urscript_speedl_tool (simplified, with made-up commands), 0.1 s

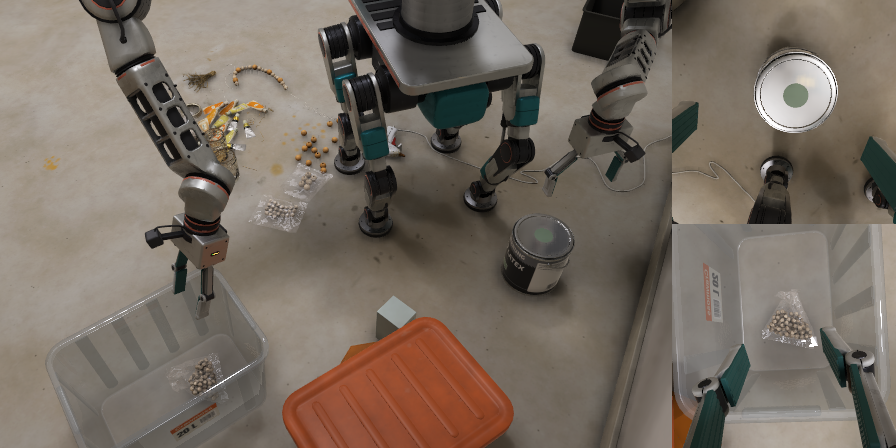R -311 975 639, -27 93 -25, -68 0 73, 70. L 513 955 905, 0 100 0, -96 0 -27, 144. Camera 1301, -2 76 64, 100 2 0

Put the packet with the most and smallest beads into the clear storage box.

right: speedl(in_tool([-0.022, 0.006, -0.148, 0.00, 0.00, 0.00]), a=5)
right: rq_move(131)
left: speedl(in_tool([0.000, 0.000, 0.000, 0.00, 0.00, 0.00]), a=5)
left: rq_move(0)
